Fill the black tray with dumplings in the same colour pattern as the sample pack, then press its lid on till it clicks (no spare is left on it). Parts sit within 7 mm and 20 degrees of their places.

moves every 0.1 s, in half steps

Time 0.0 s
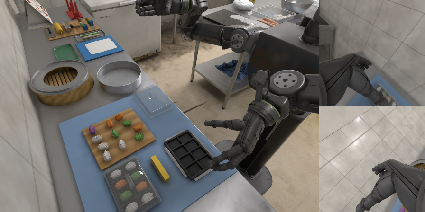C546 R494549402461498408408492539081t513490603i518589604m503590605r489590602l476588586e537604488 L528589307413548511504486599081t513510603i518411604m503410605r489410602l476412586e625543286

R504498500 L504498500
Rm500499500
Ri498500500m500484499r500491501l500498501
Ri496500500m500463488r500464495l502480506
Ri496500500m501454468r502447472l505455497
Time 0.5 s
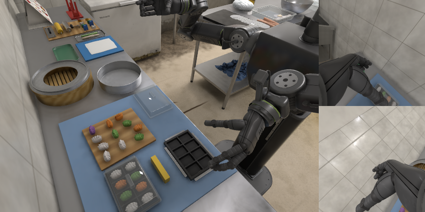C546 R494549402461498408408492539072t513490603i515589604m503560598r489563601l478574591e537603488 L528588307413548511504486599081t513510603i518411604m503410605r489410602l476412586e625543286

Rm502466464r502458456l506449473
Rm501486474r502482464l503470461
Rl501491472
Rm500499494l500500487
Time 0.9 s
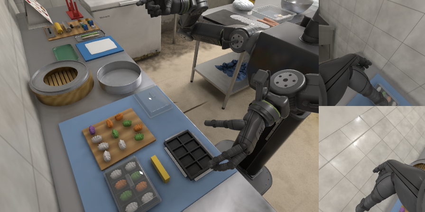C546 R494549402461498408408492539060t513489603i513588604m505537566r491533559l482532554e537603488 L528588307413548511504486599081t513510603i518411604m503410605r489410602l476412586e625543286

Rr500501496l501500495
R500500500
R488504503502502500500r500500498
R465514509506504496500e493518490
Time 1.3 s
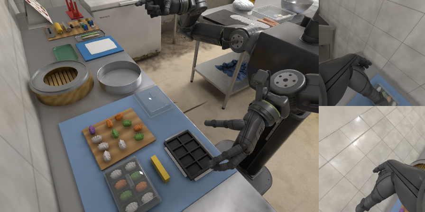C546 R492550402461499408408492539060t513489603i513588604m505536563r492534556l482533550e537604488 L528588307413548511504486599081t513510603i518411604m503410605r489410602l476412586e625543286

R437530515512508493500e489530481
R411550515517508489500e481544467 L502500500
R388574506523508486500e474552454
R375602489533504481500e467556440
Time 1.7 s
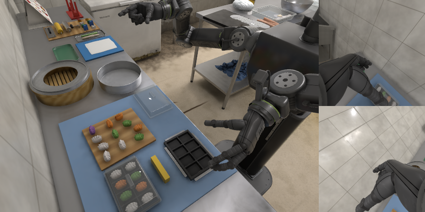C546 R475560404457512410410494542060t513489603i513588604m505536563r492533556l482532550e534611483 L528589307413548511504486599081t513510603i518411604m503410605r489410602l476412586e625543286

R371628462543498481500e458556423
R376650425555488482500e451552405
R391664386565476485500e443542386
R416670346575464490500e440526370
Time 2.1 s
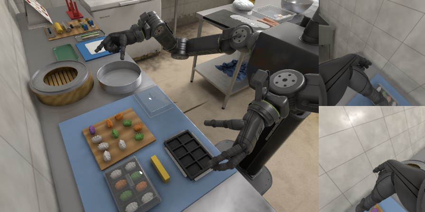C546 R454588390468545417405491531060t513489603i513588604m505536563r492533556l482532550e526620467 L528589307413548511504486599081t513510603i518411604m503410605r489410602l476412586e625543286

R444664318584454498500e441508358
R473650303591446507500e445488352
R495628306596440517500e451470351
R510602321598438527500e459454357
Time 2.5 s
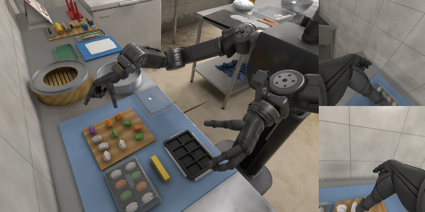C546 R449616358488584446403480490060t513489603i513588604m505536563r492533556l482532550e517619442 L528589307413548511504486599081t513510603i518411604m503410605r489410602l476412586e625543286

R516574346597440533500e468440364
R515548377591444537500e479434377
R509524407583452538500e488432395
R501506436573460537500e495438412
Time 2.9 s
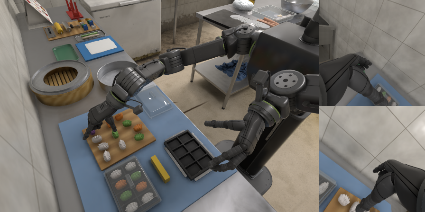C546 R450625338478597492418477448060t513489603i513588604m505536563r492533556l482532550e513609421 L528589307413548511504486599081t513510603i518411604m503411605r489410602l476412586e625543286

R497494458561470532500e501448432
R496488474544480523500e504462450
R497488486525488514500e502472468
Re501486484
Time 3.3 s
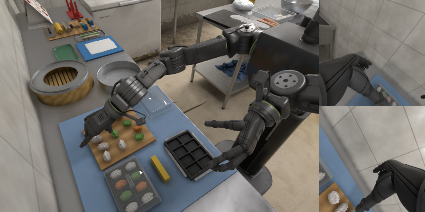C546 R449623334465593513428482433060t513489603i513588604m505536563r492533556l482532550e513601411 L528589307413548511504486599081t513510603i518411604m503410605r489410602l476412586e625543286

R502496500504498504500
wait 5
R504498502
hold
hold
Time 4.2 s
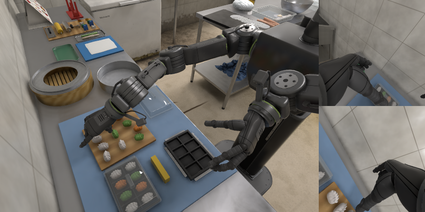C546 R449623334464592514428482433060t513489603i513588604m505536563r492533556l482532550e513601411 L528589307413548511504486599081t513510603i518411604m503410605r489410602l476412586e625543286

hold
R504526506t500503501i499496501
R507554510t500509501i499491501
R509588513498502500500t500511501i500488500
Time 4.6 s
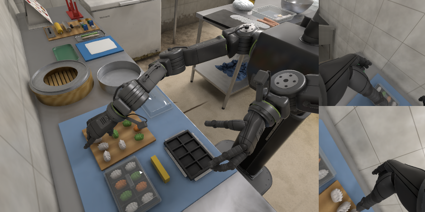C546 R450629335464592514428482433050t513496605i513579607m505536563r492533556l482532550e513603412 L528589307413548511504486599081t513510603i518411604m503410605r489410602l476412586e625543286

R509602515t500512500i500492499
R507592514t500511500
R507568510500500498500t500512500i500494499
R506538506t500507500i500493500
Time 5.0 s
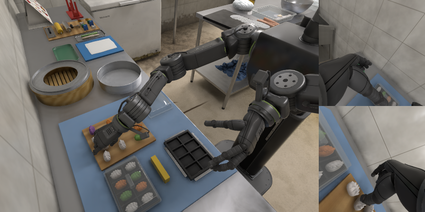C546 R450644337465593513428482433031t513510605i513570605m505536563r492533556l482532550e514611415 L528589307413548511504486599081t513510603i518411604m503410605r489410602l476412586e625543286

R504516504m500500499r500500499l500500499
Rt500499500i500498500l500501500
Rt500503500i500496500
hold
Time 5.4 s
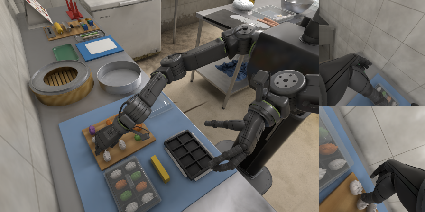C546 R451646337465593513428483433026t513512605i513565605m505536562r492533555l482533550e514612415 L528589307413548511504486599081t513510603i518411604m503410605r489410602l476412586e625543286

Rt500501500i500499500m500500501
Rt500504500i500495500m500500499l500500499
R502496500t500502500i500499500m500500501l500499500
Rt500504500i500497500m501500500
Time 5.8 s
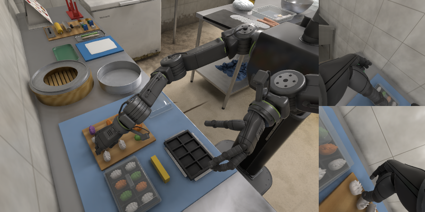C546 R451646337465593513428483433021t513515605i513562605m505536562r492533555l482533550e514612415 L528589307413548511504486599081t513510603i518411604m503410605r489410602l476412586e625543286

Rt499500500i500501500m500500501
hold
Rt500499500
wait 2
R498520502
R496542502500500502500
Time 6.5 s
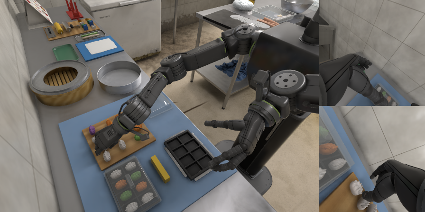C546 R450647337465593513427483433022t513515605i513563605m505536563r492533555l482532550e515612415 L528589307413548511504486599081t513510603i518411604m503410605r489410602l476412586e625543286

R496554502
R500552500
R502534502
hold
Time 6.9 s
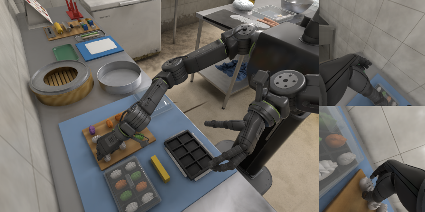C546 R450655337465593513428482433022t513515605i513563605m505536563r492533555l482532550e516616414 L528589307413548511504486599081t513510603i518411604m503410605r489410602l476412586e625543286

hold
hold
Rt500503500i500497500
Rt500506500i500495500
R502498500
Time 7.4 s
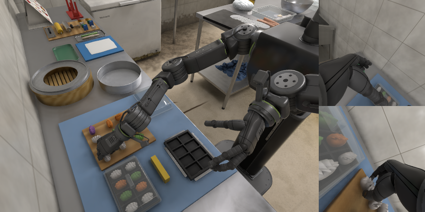C546 R450656337465593513428482433016t513519605i513560605m505536563r492533555l482532550e516616414 L528589307413548511504486599081t513510603i518411604m503410605r489410602l476412586e625543286

Rt500505500i500495500
Rt500505500i500495500
Rt500502500i500498500
R502494502t500505499i500495499m500500498r500501499l500501499
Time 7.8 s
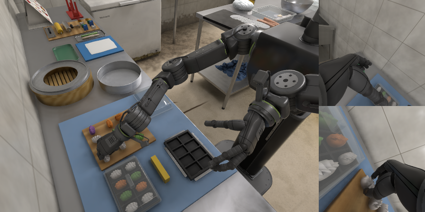C546 R450656337465593513428482433011t513523605i513556606m505536562r492533555l482533550e516616414 L528589307413548511504486599081t513510603i518411604m503410605r489410602l476412586e625543286

R502470502t500506499i500495499r500500498l501500498
R504442502t500505499m500500497r500500498l501500498e488472503
R514430505i500496499r500500498l500500498
R521436508t500504499m500500498
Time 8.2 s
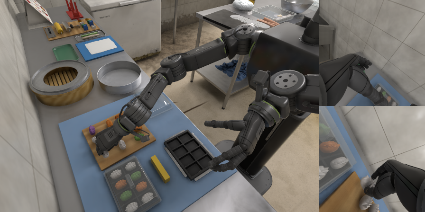C546 R451647337465593513428482433007t513526604i513553605m505536559r492534553l482533548e515613415 L528589307413548511504486599081t513510603i518411604m503410605r489410602l476412586e625543286

R521458508r500501498l500501499
Rm500501498l500501499
hold
hold
hold
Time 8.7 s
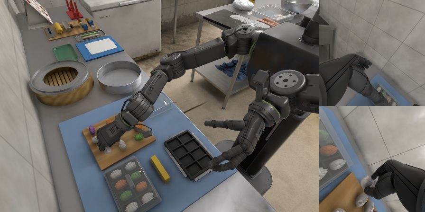C546 R452643338465593513428482433007t512526604i513553605m505537557r492535551l482534546e514611418 L528589307413548511504486599081t513510603i518411604m503410605r489410602l476412586e625543286

hold
R521496506500490500500
R537494511500478498500
R556492520500466498500
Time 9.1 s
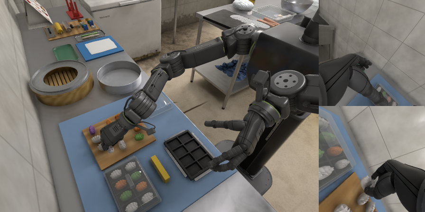C546 R456643339464593511433482428007t512526604i513553605m505537557r492535551l482534546e513612421 L528589307413548511505486599081t513510603i518411604m503410605r489410602l476412586e625543286

R566490523500460498500 L502498502
R574492526502456498500
R576492526502454498500
R576494526502452498500
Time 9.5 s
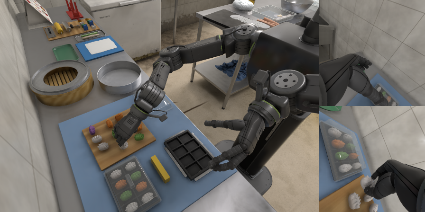C546 R469641343463593502454483413007t512526604i513553605m505537557r492535551l482534546e513613433 L528589307413548511505486599081t513510603i518411604m503410605r489410602l476412586e625543286

R576494526500452496500e503486566
R574494526500452496500
R574494526502452496500
R574494524502452498500
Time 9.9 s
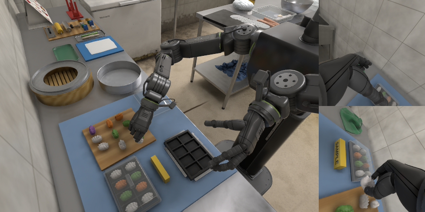C546 R481641347465593492481484403007t512526604i513553605m505537557r492535551l482534546e514610445 L528589307413548511505486599081t513510603i518411604m503410605r489410602l476412586e625543286

R576496524502452498500
R576498524500454496500
R576498526500454496500
R574500524500452496500
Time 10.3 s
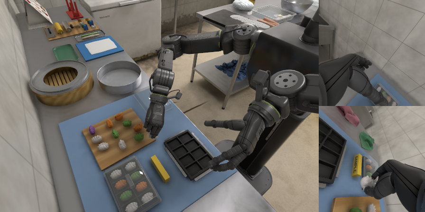C546 R494640351470594483509485402007t512526604i513553605m505537557r492535551l482534546e516608454 L528589307413548511505486599081t513510603i518411604m503410605r489410602l476412586e625543286

R574502524502452498500
R574504524502452498500
R574506524502452498500
R574506524502452496500
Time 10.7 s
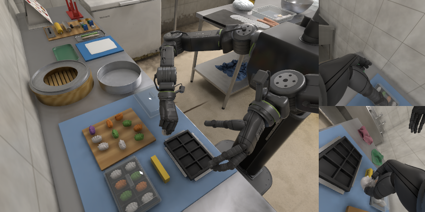C546 R507641355476594476536485408007t512526604i513553605m505537557r492535551l482534546e517607459 L528589307413548511504486599081t513510603i518411604m503410605r489410602l476412586e625543286

R574506524502452496500
R574508524500454496500
R572510523500454496500
R562514519500458498500
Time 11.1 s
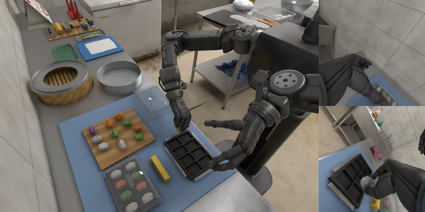C546 R520643359486594470560485422007t512526604i513553605m505537557r492535551l482534546e519607462 L528589307413548511504486599081t513510603i518411604m503410605r489410602l476412586e625543286

R551522516502466498500
R535536509502478498500
R520546504e502512498
R508538501
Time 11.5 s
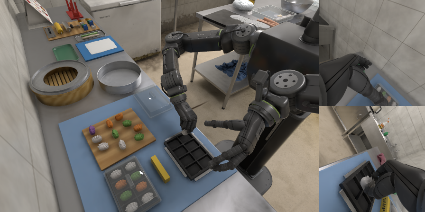C546 R526650361490595470569485430007t512526604i513553605m505537557r492535551l482534546e519610462 L528589307413548511504486599081t513510603i518411604m503410605r489410602l476412586e625543286

hold
R502504502
hold
hold
R504512500
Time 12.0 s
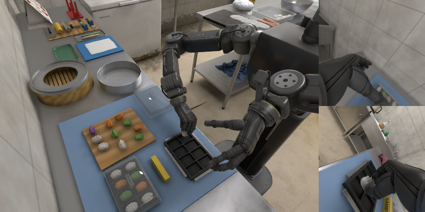C546 R526651361490595470569485430007t512526604i513553605m505537557r492535551l482534546e520610462 L528589307413548511504486599081t513510603i518411604m503410605r489410602l476412586e625543286

R504526500500500502500
R504534500
R504530500
R504520500
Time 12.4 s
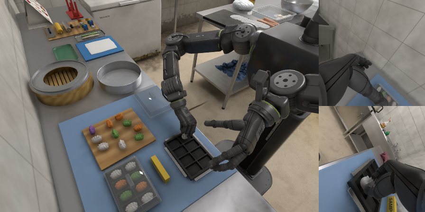C546 R526656361490595470570485430007t512526604i513553605m505537557r492535551l482534546e520612462 L528589307413548511504486599081t513510603i518411604m503410605r489410602l476412586e625543286

hold
hold
hold
hold
Rt501500500i500499500m500500501r500500501l501499501
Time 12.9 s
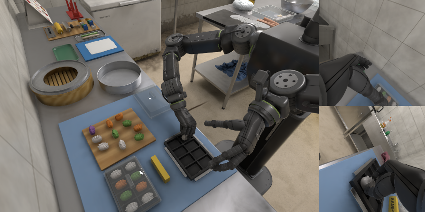C546 R526657361490595470570485430007t512526604i513553605m505537557r492535551l482534546e520612462 L528589307413548511504486599081t513510603i518411604m503410605r489410602l476412586e625543286

Rt501495500i500505500m500499503r500499502l500500501
Rt500492500i500508500m500499504r500498503l500500501
Rt500493500i500507500r500499503l500500501
Rt500493500m500500502l500500501
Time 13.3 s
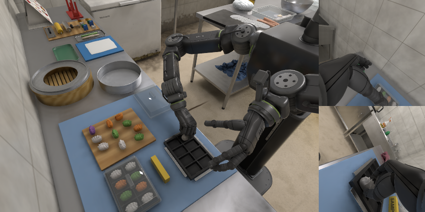C546 R526657361490595470570485430014t513521604i513560605m505536561r492533554l482534548e520612462 L528589307413548511504486599081t513510603i518411604m503410605r489410602l476412586e625543286

Rt500493500l500500501
Rr500501501l500500501
R500496502t500493501l501499502
R498470502
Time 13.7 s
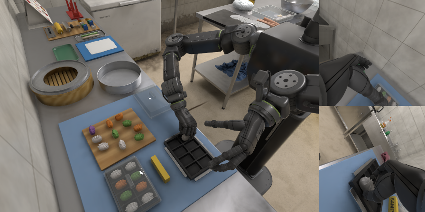C546 R526657361490595470570485430020t512517604i513562605m505536562r492534556l482533550e520612462 L528589307413548511504486599081t513510603i518411604m503410605r489410602l476412586e625543286

R490442505t501494501
R463428511500510502500t501500500
R433436519502520504500t500503500
R404452525504530506500
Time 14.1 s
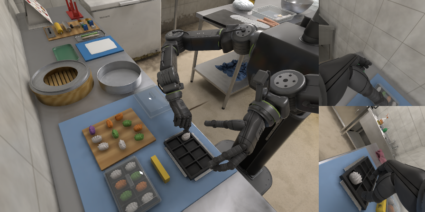C546 R518646363486595471564487425021t513515605i513562605m505536562r492534556l482533550e520608464 L528589307413548511504486599081t513510603i518411604m503410605r489410602l476412586e625543286

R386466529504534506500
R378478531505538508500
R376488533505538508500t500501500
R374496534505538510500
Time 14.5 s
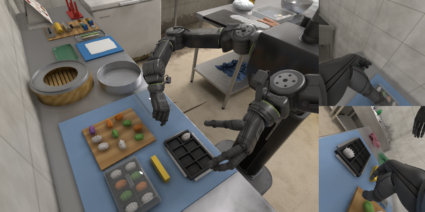C546 R496642369477595478547491412020t513517605i513562605m505536562r492534556l482533550e520605466 L528589307413548511504486599081t513510603i518411604m503410605r489410602l476412586e625543286

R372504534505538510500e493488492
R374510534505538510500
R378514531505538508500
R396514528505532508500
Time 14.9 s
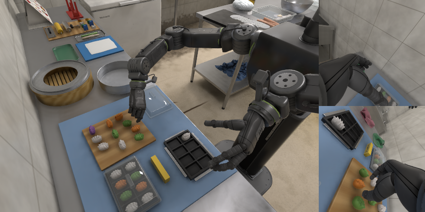C546 R473644375470594487526495404019t513517605i513562605m505536562r492534556l482533550e519603465 L528589307413548511504486599081t513510603i518411604m503410605r489410602l476412586e625543286

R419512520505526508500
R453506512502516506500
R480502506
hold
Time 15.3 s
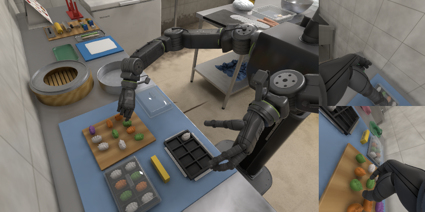C546 R464645377466594491517497402019t513517605i513562605m505536562r492534556l482533550e518604462 L528589307413548511504486599081t513510603i518411604m503410605r489410602l476412586e625543286

R502500500
hold
R504504498t500499500i500501500
R504520498
R506540498
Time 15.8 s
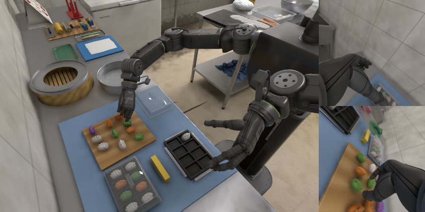C546 R464647377466594491517497402020t513517605i513562605m505536562r492534556l482533550e518604462 L528589307413548511504486599081t513510603i518411604m503410605r489410602l476412586e625543286

R506552498
R504550498
R502534500
hold
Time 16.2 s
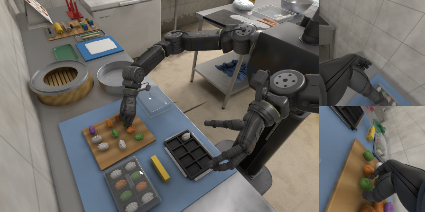C546 R465655376466594491517497402021t513516605i513562605m505536562r492534556l482533550e518608461 L528589307413548511504486599081t513510603i518411604m503410605r489410602l476412586e625543286

hold
hold
hold
Rt500505500i500495500
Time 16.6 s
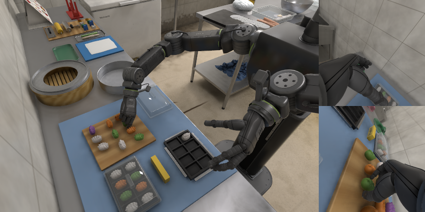C546 R465656376466594491517497402021t513516605i513562605m505536562r492534556l482533550e518608461 L528589307413548511504486599081t513510603i518411604m503410605r489410602l476412586e625543286

Ri500491500
Rt500505500i500496500
Rt500505500i500495500
Rt500504500
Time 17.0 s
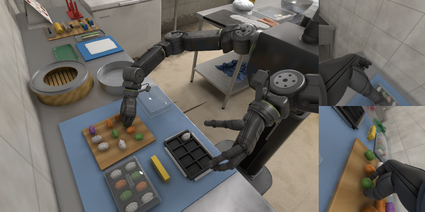C546 R465656376466594491517497402012t513522605i513556605m505536562r492534556l482533550e518608461 L528589307413548511504486599081t513510603i518411604m503410605r489410602l476412586e625543286

Rt500503499i500495499r500500499l500500499
R504482500t500504499i500494499m500500498r500500498l500500498
R504454500t500504499r500500497
R510434495m500500497l500500498
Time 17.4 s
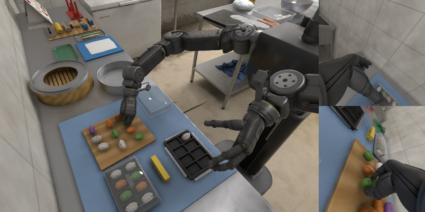C546 R465653376466594491517497402007t513524604i513552605m505536560r492534554l482533549e518607462 L528589307413548511504486599081t513510603i518411604m503410605r489410602l476412586e625543286

R517430491t500504499r500500498
R519448489i500496499m500500498r500501498l500501498
R513470491
hold
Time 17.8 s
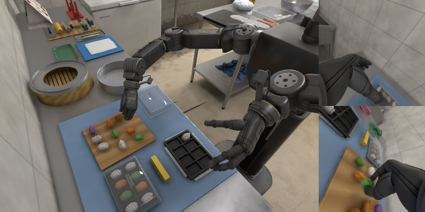C546 R467644375466594491517497401006t513525604i513551605m505536558r492534551l482534546e518604462 L528589307413548511504486599081t513510603i518411604m503410605r489410602l476412586e625543286

hold
hold
hold
Ri500498499
hold
